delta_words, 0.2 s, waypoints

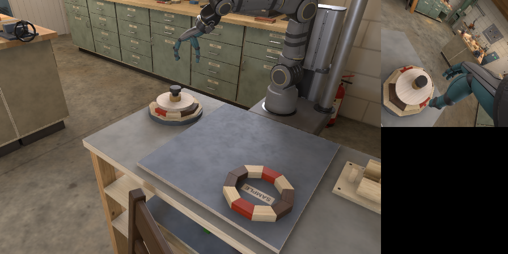R -6 324 940, 0 100 0, -94 0 35, 62, tips 12 2 105, 18 77 106, 3 77 106. Base. Camera 535, 1 55 84, 100 -1 0

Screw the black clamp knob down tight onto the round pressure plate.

R right 3 up 1 away 1 ccw 1 open 1t500500500i500501500 B500500500
